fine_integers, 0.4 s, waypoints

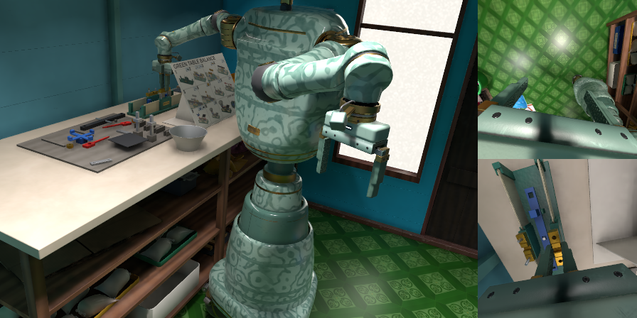R 63 -738 113, 0 -1 -100, -39 92 -1, 17. L 410 554 270, 0 0 -100, 0 -100 0, 110. Base. Camera 1044 972 603, -60 -70 -39, -77 63 7
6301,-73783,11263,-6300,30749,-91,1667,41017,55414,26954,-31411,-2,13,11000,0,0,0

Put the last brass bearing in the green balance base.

6284,-73718,10246,-6287,30742,-92,0,41047,55480,26960,-31409,-6,10,11000,2,-2,0
